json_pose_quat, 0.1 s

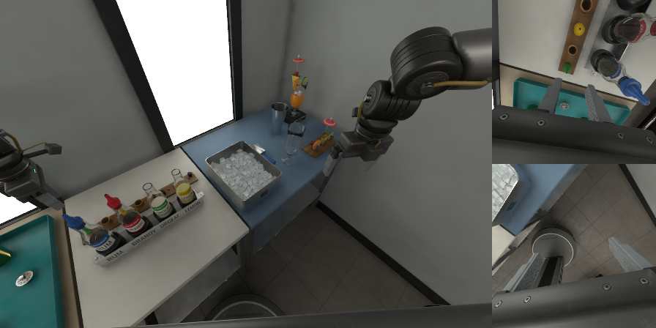R 450 -310 281, 0 0 -100, 9 -100 0, 110. L 427 521 223, -1 0 -100, -75 -66 1, 40. Base. Camera 130 -4 667, 68 -4 -74, -5 -100 0
{"right": {"position": [0.450, -0.310, 0.281], "rotation": [0.001, -0.999, -0.047, 0.001], "gripper": 0.110}, "left": {"position": [0.427, 0.521, 0.223], "rotation": [0.004, 0.911, -0.412, -0.004], "gripper": 0.040}, "base": [0.000, 0.000, 0.000]}

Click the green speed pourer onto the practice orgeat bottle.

{"left": {"position": [0.427, 0.546, 0.164], "rotation": [0.001, 0.911, -0.412, -0.001]}}
